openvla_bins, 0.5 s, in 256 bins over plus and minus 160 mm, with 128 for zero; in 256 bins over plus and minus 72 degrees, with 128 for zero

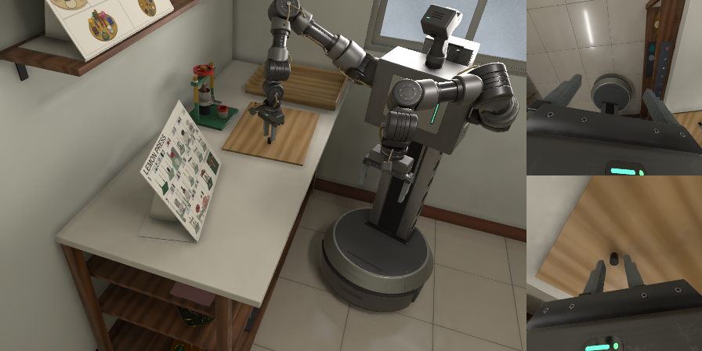R 27 -166 1748, -5 78 62, -64 -50 58, 33. L 341 37 1217, -5 78 62, -79 -41 46, 110. Base. Camera 1001, 5 -78 -62

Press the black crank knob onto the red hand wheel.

127 138 136 128 128 128 76 128 128 128 128 128 128 255 128 128 128
